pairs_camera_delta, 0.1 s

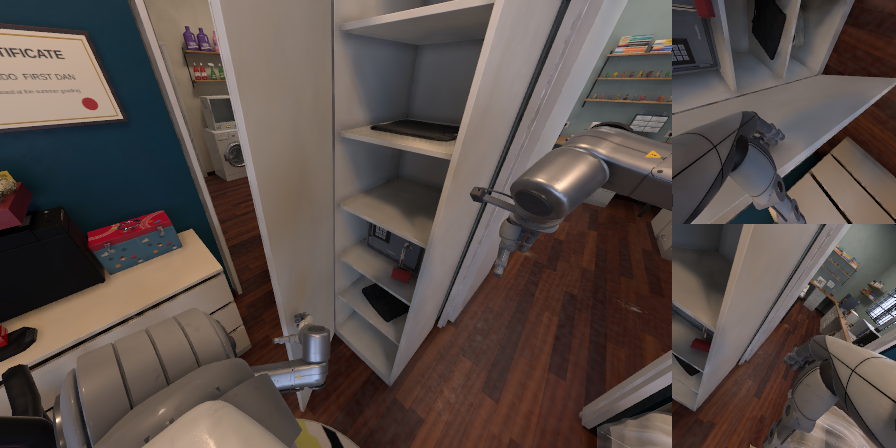R 372 71 500, 0 84 54, 71 -38 59, 104, tips 9 -10 133, 25 112 135, 7 113 135, -11 113 131. L -170 389 803, -83 31 46, -45 13 -89, 104, tips 9 10 133, 25 -112 135, 7 -113 135, -11 -113 132. Camera 1589, 0 -84 -54

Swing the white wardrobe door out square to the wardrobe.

R: position x=+1 y=+0 z=+0 rotation rx=+0.1 ry=+0.0 rz=+0.0 | L: position x=-48 y=-8 z=+13 rotation rx=+2.1 ry=-5.0 rz=+2.2 thumb thumb_x=+0 thumb_y=+0 thumb_z=+0 middle middle_x=+0 middle_y=+0 middle_z=+0 ring ring_x=-1 ring_y=+4 ring_z=+1
